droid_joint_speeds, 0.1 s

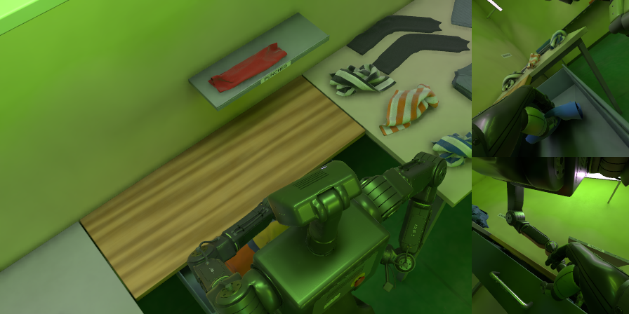R joints 12 62 -122 105 -122 -95 134, 124 -188 796, 73 51 -46, 38 25 89, 33, tips 15 23 125, 24 71 126, 6 71 125, -10 40 66, -22 39 60. L joints 45 -4 -92 76 57 -25 -13, 287 -273 744, 0 -34 -94, 0 94 -34, 0, tips 17 -40 123, 23 -56 125, 6 -55 124, -10 -43 56, -22 -42 51. Torso joints 416. Base. Camera -325 439 2433, 46 -31 -83, -62 -79 -5

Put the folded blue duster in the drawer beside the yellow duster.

[0.00, 0.00, 0.00, 0.00, 0.00, 0.00, 0.00, 0.65, 0.000, 0.000, 0.000, 0.000, 0.000, 0.000, 0.000, 0.000, 0.000, 0.000, 0.000, 0.000, 0.000, 0.000, 0.000, -0.03, 0.08, -0.02, 0.06, -0.01, 0.03, -0.02, 1.00, 0.000, 0.000, 0.000, 0.000, 0.000, 0.000, 0.000, 0.000, 0.000, 0.000, 0.000, 0.000, 0.000, 0.000, 0.000, 0.000, 0.000, 0.000, 0.00]
